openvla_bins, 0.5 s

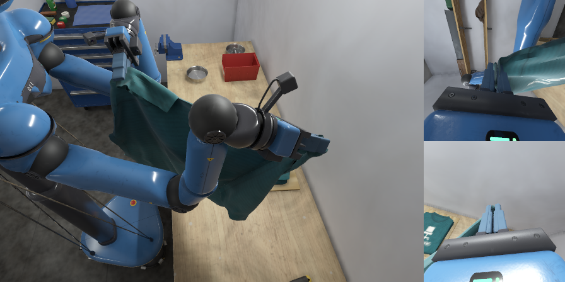R 203 5 454, 90 17 39, 31 37 -88, 6. L -223 -154 581, 9 91 -40, 12 39 91, 8. Base. Camera 1991, 3 -58 -81

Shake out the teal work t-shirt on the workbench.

131 131 130 143 131 144 16 122 127 114 126 122 134 18 128 128 128
